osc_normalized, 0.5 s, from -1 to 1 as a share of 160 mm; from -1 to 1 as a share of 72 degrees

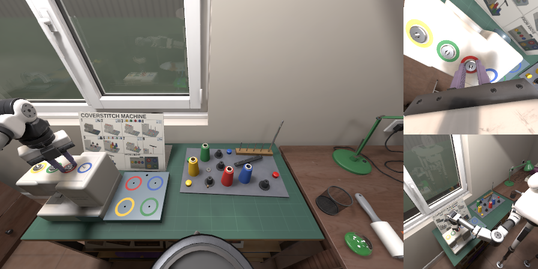R 564 475 232, 0 0 -100, 74 -67 0, 25. Base. Head 0 42. Camera 254 0 659, 74 0 -67, 0 -100 0

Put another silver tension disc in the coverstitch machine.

[0.000, 0.000, -0.002, 0.000, 0.000, 0.000, 0.32, 0.000, 0.000, 0.000, 0.000, 0.000]
